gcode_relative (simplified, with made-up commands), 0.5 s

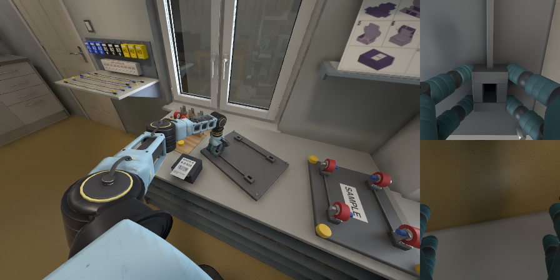R 173 -338 599, 1 0 -100, 99 16 1, 112, tips 19 -66 131, 19 66 131, -19 66 131, -19 -66 131. L 555 433 697, 0 -1 -100, -100 9 0, 27, tips 19 22 130, 19 -22 130, -19 -22 130, -19 22 131. Base. Head 44 41. Camera 114 58 1290, 54 53 -65, 70 -72 0

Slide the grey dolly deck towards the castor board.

T2 G91 G1 X5.2 Y16.2 Z-0.1 A0.0 B0.2 C-1.8 S12.0
